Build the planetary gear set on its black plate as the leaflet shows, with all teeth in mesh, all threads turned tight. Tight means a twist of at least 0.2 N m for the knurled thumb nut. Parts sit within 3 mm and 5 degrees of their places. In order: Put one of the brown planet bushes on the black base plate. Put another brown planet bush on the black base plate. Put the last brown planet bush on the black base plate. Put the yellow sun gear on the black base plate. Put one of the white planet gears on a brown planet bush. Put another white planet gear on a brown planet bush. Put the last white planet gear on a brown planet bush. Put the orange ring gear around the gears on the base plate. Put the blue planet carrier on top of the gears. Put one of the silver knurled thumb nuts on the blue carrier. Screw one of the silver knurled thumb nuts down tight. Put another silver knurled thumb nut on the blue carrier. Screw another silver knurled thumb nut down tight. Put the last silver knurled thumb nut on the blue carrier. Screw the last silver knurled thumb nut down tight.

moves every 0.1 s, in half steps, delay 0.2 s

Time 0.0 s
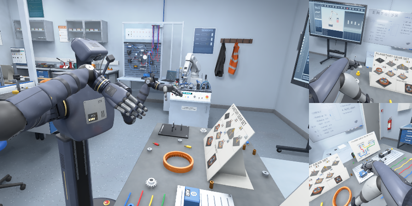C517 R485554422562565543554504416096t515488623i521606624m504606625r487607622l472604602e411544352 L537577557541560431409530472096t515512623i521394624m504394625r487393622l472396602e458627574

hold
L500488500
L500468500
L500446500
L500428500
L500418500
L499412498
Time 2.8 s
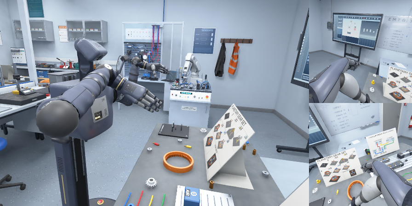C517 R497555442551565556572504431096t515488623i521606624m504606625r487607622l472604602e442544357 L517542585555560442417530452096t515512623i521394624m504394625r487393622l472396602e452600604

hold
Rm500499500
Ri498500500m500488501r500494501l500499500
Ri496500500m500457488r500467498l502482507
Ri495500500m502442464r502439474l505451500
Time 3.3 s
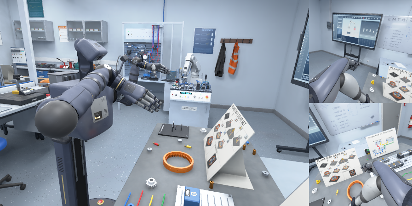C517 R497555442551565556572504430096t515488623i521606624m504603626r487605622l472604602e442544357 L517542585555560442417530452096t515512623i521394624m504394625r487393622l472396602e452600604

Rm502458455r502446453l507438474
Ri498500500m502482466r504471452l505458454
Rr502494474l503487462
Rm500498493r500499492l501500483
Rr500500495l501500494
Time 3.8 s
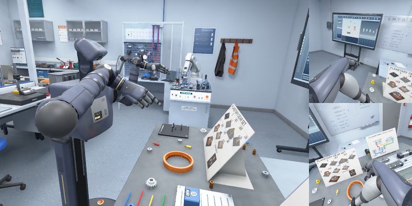C517 R497555442551565556572504430072t515488623i515605624m506544578r490540571l478539566e442544357 L517542585555560442417530452096t515512623i521394624m504394625r487393622l472396602e452600604

Rl500500496
R499502503503500501500r500500498l500500498
R500504506506498506500r500500499l500500499
R500508511510496511500e500502500
R498512518516496514500e499502496
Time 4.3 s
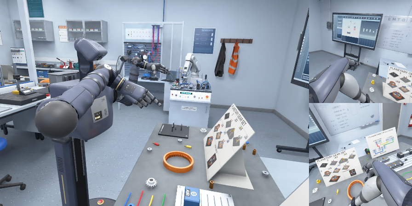C517 R497555443549565558572507431072t515488623i515606624m506543575r490540567l479539560e442545357 L517542585555560442417530452096t515512623i521394624m504394625r487393622l472396602e452600604

R496512523521496518500e499502498
R495512527527496522500e501508496
R494510530533494526500e499510498
R491506535539494531500e499510498
R491500539545496535500e501510497
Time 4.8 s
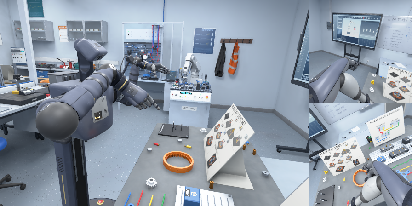C517 R495558450535558574571535439072t515488623i515606624m506543575r490540566l479539560e442546357 L517542585555560442417530452096t515512623i521394624m504394625r487393622l472396602e452600604

R490494542550498539500e501512497
R492484541556500543500e499512496
R495470540561502546500e501516497
R501456538567506550500e501514497
R507444531573508554500e499516496
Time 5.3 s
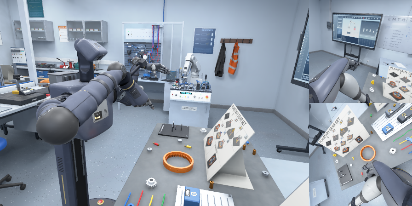C517 R493553462518524595548583470072t515488623i515606624m506543575r490540566l479539560e442549356 L517542585555560442417530452096t515512623i521394624m504394625r487393622l472396602e452600604

R520430520576512557500e498518494
R534418507579514561500e501518497
R550412490583518564500e501522496
R568410469586522567500e501522497
R583414448588524568500e499522496
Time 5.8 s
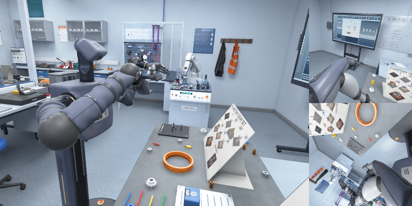C517 R501530466534466588495592538072t515488623i515606624m506543575r490540566l479539560e443553356 L517542585555560442417530452096t515512623i521394624m504394625r487393622l472396602e452600604

R599424426592526571500e499524496
R612440404592528573500e499524496
R621458388592528573500e504522501
R621478377594530572500e508520504
R617496377597530573500
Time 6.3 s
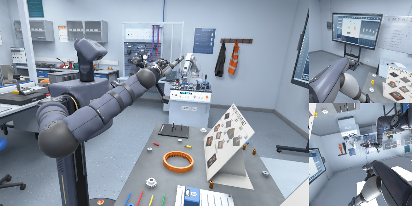C517 R531511442582453532471515595072t515488623i515606624m506543575r490540566l479539560e443558355 L517542585555560442417530452096t515512623i521394624m504394625r487393622l472396602e452600604

R604510388596528571500
R588520408595526568500e522506513
R572532429590524565500e528508518
R559544451583522564500
R545556467576520562500
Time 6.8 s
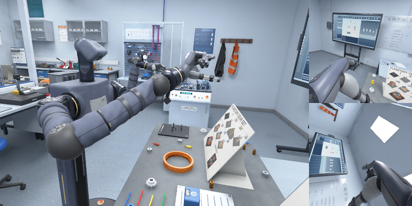C517 R559517412599512490515428568072t515488623i515606624m506543575r490540566l479539560e448560358 L517542585555560442417530452096t515512623i521394624m504394625r487393622l472396602e451600604

R533564480571520559500
R520568491566518559500
R510570503561518557500
R500568511554516555500
R491564516547514553500
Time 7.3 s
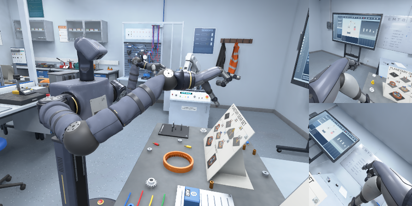C517 R566538408573568502568427508072t515488623i515606624m506543575r490540566l479539560e455560364 L517542585555560442417530452096t515512623i521394624m504394625r487393622l472396602e451600604

R483560519542514551500
R477552519536514546500
R476544515530512542500
R476538509525510540500
R477530502521510535500
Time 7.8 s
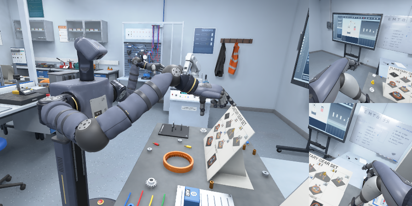C517 R560554413538589527592468476072t515488623i515606624m506543575r490540566l479539560e460560369 L517542585555560442417530452096t515512623i521394624m504394625r487393622l472396602e451600604

R480522499517510528500
R483516495513508523500
R487512494509506518500
R490508497507504512500
R496504499
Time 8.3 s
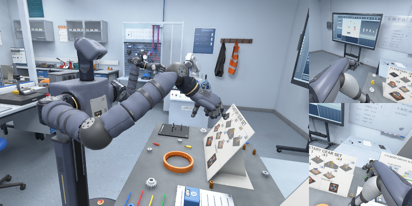C517 R554561413517591538594497465072t515488623i515606624m506543575r490540566l479539560e462559370 L517542585555560442417530452096t515512623i521394624m504394625r487393622l472396602e451600604

hold
R499500498
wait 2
R504520499t500505501i500495501e494504494
R508542497t500512502i500489502
R511562494t500512501i500488501
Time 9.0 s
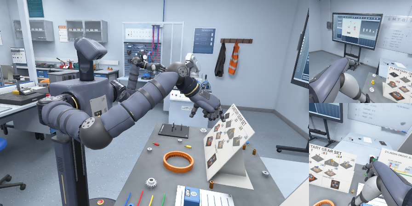C517 R553562413515591540593500464072t515488623i515605624m506543575r490540566l479539560e461559370 L517542585555560442417530452096t515512623i521394624m504394625r487393622l472396602e451600604

R512578493t500512500i500487500
R513588495t500510500i500489500
R515590495t500511500i500488500
R515592495t500512500i500488500
R515592495t500510500i500488500
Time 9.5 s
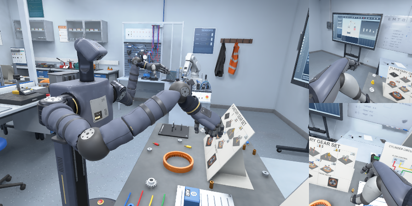C517 R557582412515591539593500464043t515506625i515586625m506543575r490540566l479539560e459571368 L517542585555560442417530452096t515512623i521394624m504394625r487393622l472396602e452600604

R515592495500500500500t500509500i500495500e494538502
R515592495t500508500i500495500
R514592493t500501499i500495499m500500499
R515590495t501512497i501483496m500500497r500501498l500500498
R513580495t500503499i500497499m500501500r500501500l501500500
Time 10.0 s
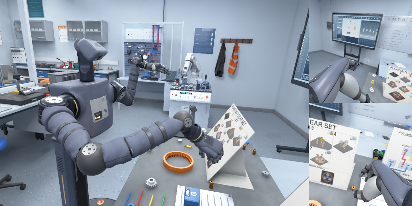C517 R561608410515591539594500465022t515521625i516573625m506543575r490540566l479539560e458583370 L517542585555560442417530452096t515512623i521394624m504394625r487393622l472396602e452600604

R511566494500500500500t501513498i501491498m500500499r500501498l500500499
R507548495t499497501i499507502m500500502r500500501l500500501
R506534498t500503500i500497500m501500500r500500499l500500499
R502518499t499493502i499507502m500500501r500500501l500500501
R500506500
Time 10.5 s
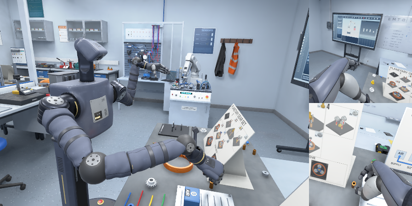C517 R564626409515591539594500465011t516529623i516565624m506543574r490540565l479539559e458591373 L517542585555560442417530452096t515512623i521394624m504394625r487393622l472396602e452600604

hold
hold
R503510503
R505522509
R506530511
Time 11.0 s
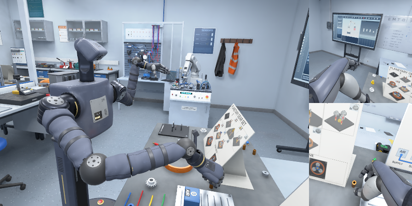C517 R564628409515591539594500465018t515524625i515570626m506543574r490541566l478539560e458592373 L517542585555560442417530452096t515512623i521394624m504394625r487393622l472396602e452600604

R506530511
R503526508
R501520504e501504504
R501510502e500498500
hold
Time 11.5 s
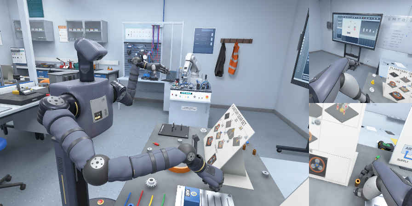C517 R566636412514591539594500465018t515523625i515570626m506543574r490541566l478539560e459595376 L517542585555560442417530452096t515512623i521394624m504394625r487393622l472396602e452600604

hold
hold
Rt500508500i499494500
hold
Rt500507500i500494500
Rt500506500i501493500
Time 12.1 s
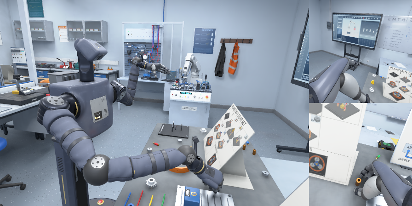C517 R566636412515591539594500465011t515529625i515566626m506543574r490541566l478539560e459594376 L517542585555560442417530452096t515512623i521394624m504394625r487393622l472396602e452600604

Rt500505500i501493500
Rt500506500i501493500
Rt500503499i500496499
Rt501508497i501492497m500500499r500500498l501500498
R500502500500498500500t501510496i502490496m500500497r500500497
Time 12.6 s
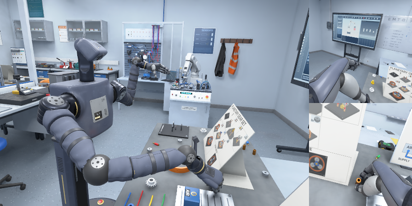C517 R566636412515591539594500465003t515534625i516560627m506543574r490541566l478539560e459594376 L517542585555560442417530452096t515512623i521394624m504394625r487393622l472396602e452600604

Rl501500497
Rm500500497r500500497
Rm500500497r500500497l501500497
Rm500500497r500500497
hold
